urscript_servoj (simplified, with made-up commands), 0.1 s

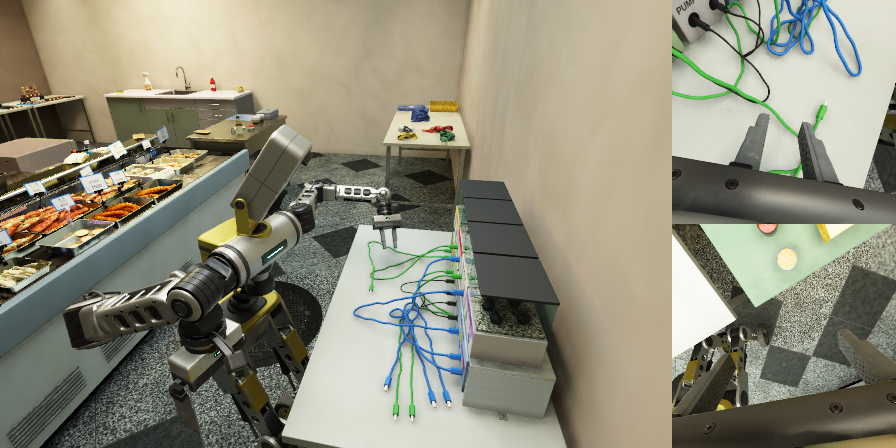R joints 165 70 -138 88 -69 115 -168, 350 -460 361, 0 0 -100, 0 -100 0, 110. L joints 100 119 -100 99 -54 78 -77, 275 495 145, 40 -54 -75, -80 -60 0, 32. Torso joints 378. Base. Camera 760 -750 911, -45 77 -45, 87 50 -2
right: servoj([2.8759, 1.2164, -2.4046, 1.5287, -1.2125, 2.0127, -2.9260])
right: rq_move(0)
left: servoj([1.7418, 2.0684, -1.7490, 1.7248, -0.9467, 1.3609, -1.3462])
left: rq_move(180)
set_torso([0.378])
set_base([0.000, 0.000, 0.0000])

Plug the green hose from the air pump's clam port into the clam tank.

left: servoj([1.7198, 2.0875, -1.7407, 1.8421, -0.9334, 1.4082, -1.4082])
set_base([0.000, 0.000, 0.0003])
